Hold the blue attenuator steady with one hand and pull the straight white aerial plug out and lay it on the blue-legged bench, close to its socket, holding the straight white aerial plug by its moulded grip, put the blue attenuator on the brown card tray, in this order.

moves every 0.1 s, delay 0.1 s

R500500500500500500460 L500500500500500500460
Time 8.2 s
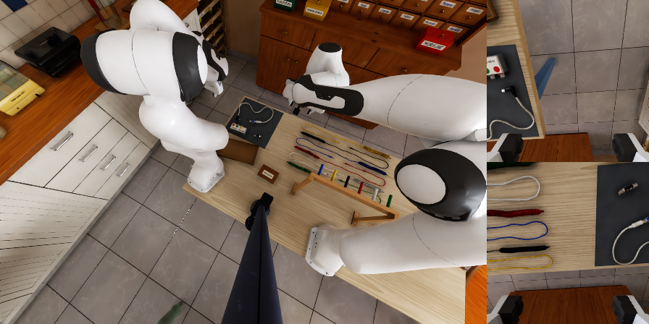C568 R572659383500600500415500553080e601567274 L455674424500600500415500553080e458557326

R498502502501497500460 L503501499499497501460
R496506504502492499460 L508503498498492501460
R491513509503483498474 L516507495495483502472
R485520515506472498500 L526511492491472503500
R482525518508466498500 L532513490488466503500
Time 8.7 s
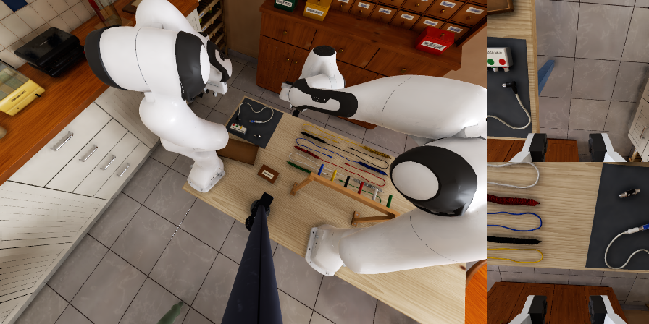C568 R568665388501600505404500529038e600570278 L462677422498600492404500528037e460557329

R481526519509465499500 L533514490488465502500
R480526518509465500500 L533515491488466500500
R480526517509465501500 L534515490488466497500
R479526517509465503500 L534516491488466496500
R479526516508465504500 L534517492489466494500
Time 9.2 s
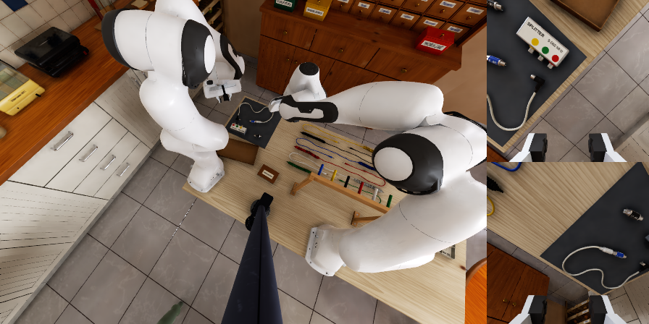C568 R557679398492598519408500461038e600578290 L481685417511595471408499461037e462558342

R479527515508466505500 L533517492490465492500
R479527514508466506500 L533518493491465491500
R479528513506465507500 L532519493492465490500
R479527512505465508500 L531520494493465489500
R479527510504468508500 L531521495495468489500
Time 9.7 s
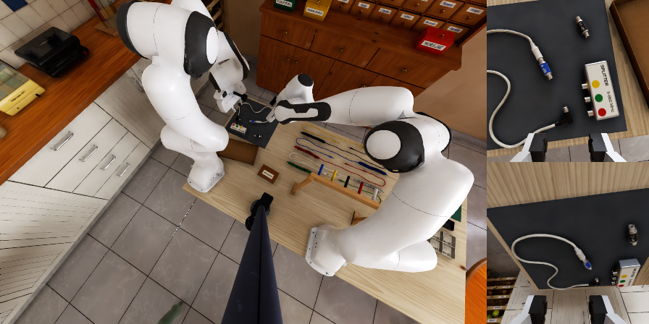C568 R545694405468593517454500411038e608594304 L500695413546585476454500411037e463560353

R479527509503472508500 L529523496497472490500
R480526508502479507500 L525523497499478492500
R483524506501487505500 L521522497499485495500
R486518503500493503500 L515517498500493497500
R491512501500498501500 L509511498500498499500
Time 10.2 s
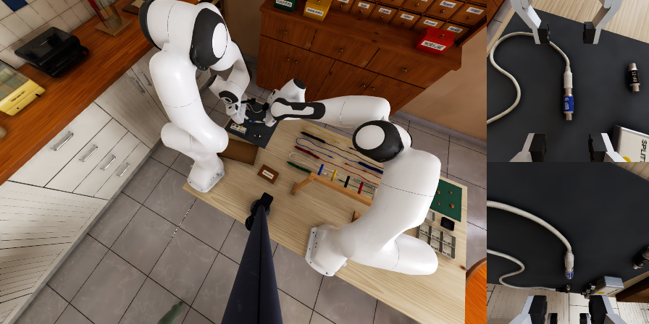C568 R534708408455589505489500401038e611613314 L513707411562578492488500401037e468565366

R496505501 L504506499
R498502500
hold
hold
R500501500 L500501500
R498505500 L502505500
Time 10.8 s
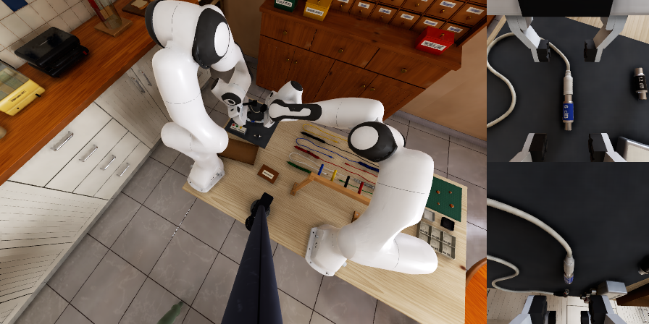C568 R533709408455589505489500401038e610614314 L514709411562578493489500401037e469566367

R495510500 L504510499
R493516499 L506516498
R493519500 L508520498e502514524
R494519500 L509518498
R494514501 L507514500
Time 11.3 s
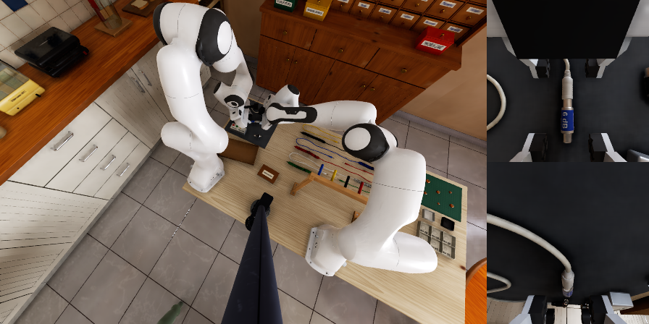C568 R530717408455589505489500401038e607621316 L517717410562578492489500401037e470572377

R496509501 L505509500
R499506500 L502505500
R500502500 L501502500
hold
hold
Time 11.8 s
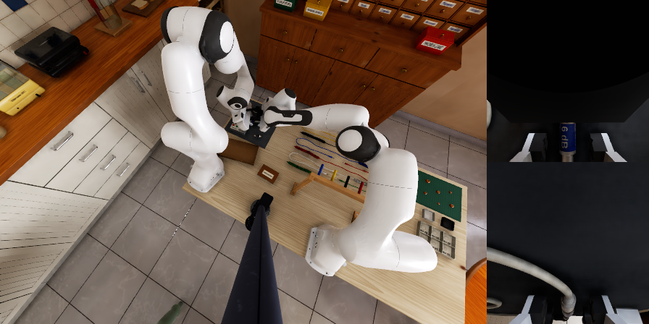C568 R529721409455589505489500401038e605623316 L519720410562578493489500401037e471574380

R500500500500500500463 L500500500500500500463
hold
hold
hold
hold
hold
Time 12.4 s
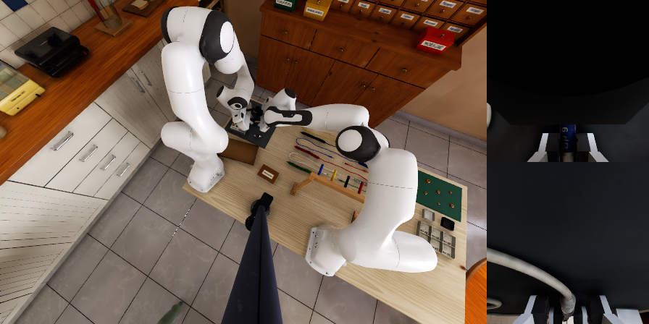C568 R529721409455589505489500401019e605623316 L519720410562578493488500401013e471574380

hold
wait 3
R502500500
R505500499
R509500499
R511499500
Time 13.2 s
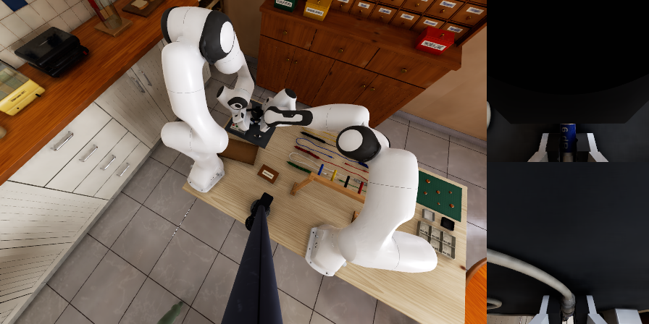C568 R530720408455589505489500401012e606622316 L520720409563578492488500401013e471574380

R514499500
R516499500
R517499500
R512499499
R507501498
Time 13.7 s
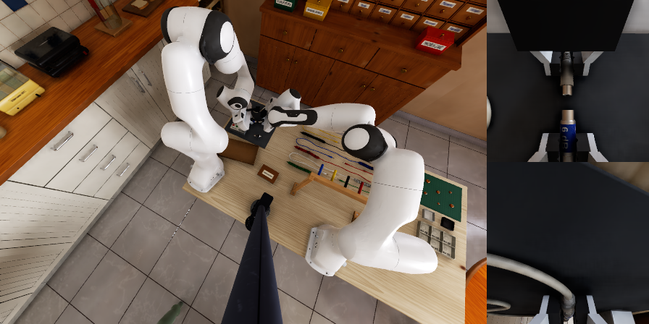C568 R536720408455589505489500401012e611620316 L519720410562578493489500401013e471574380

R505501500
hold
R501501500
hold
hold
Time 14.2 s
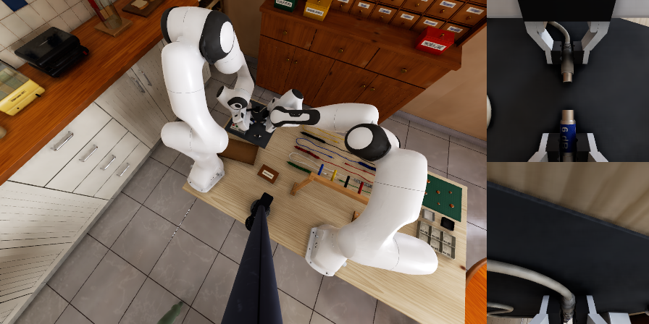C568 R538721408455589505489500401012e611620316 L519720410562578493488500401013e471574380

R500500500500500500525
hold
hold
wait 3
R500499500 L500499500
R501494500 L500495499500505500500
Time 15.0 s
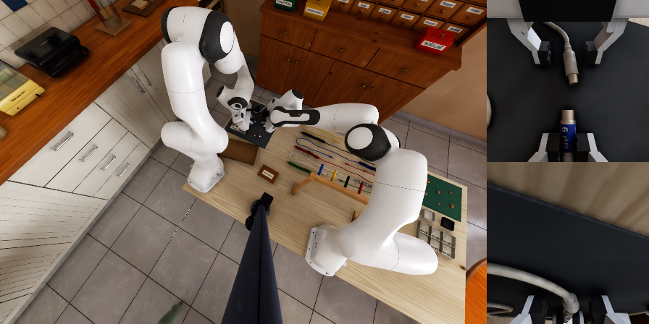C568 R538721408455589505489500401037e611620316 L519720410562578493489500401013e471574380

R504487500 L499490498500511500500
R510476499 L498482493500520500500
R515468498500500500540 L496477487500528499500
R519463499500500500540 L494476482501531500500
R520466498499499500540 L492480477500532500500
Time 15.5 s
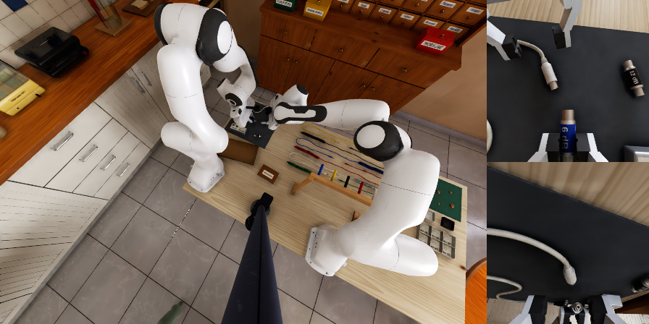C568 R544707407455589506488500401053e617609312 L517710404554578468449500414013e469568370

R520470498499499500528 L492483474500532500500
R518475497 L490487472499532500500
R513483498500500500500 L490489471499533500500
R508490499 L490492471499533500500
R504496500 L490494471500532501500
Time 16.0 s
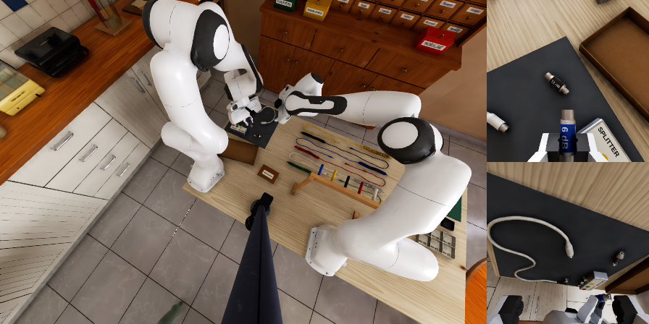C568 R552695406455589505489500401080e623601307 L512703391528578444410500456013e469563361

L490496470500532501500
L490497471500533500500
L490498471499533500500
L490500471499532500500
L490502471500532500500
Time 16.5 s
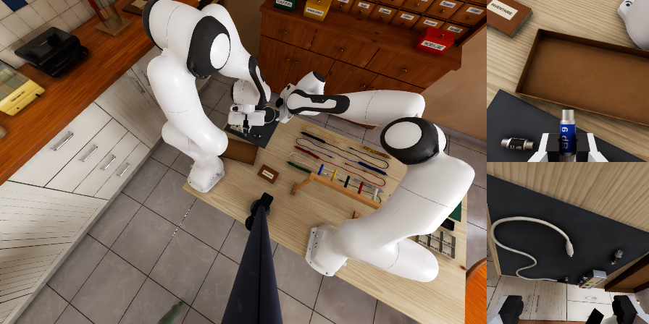C568 R553695406455589505489500401080e623601307 L506702374489578438402500518013e472561353

L490503471500532500500
L490504472500532500500
L490507473500532501500
L490510475500531500500
L492513479500528500500
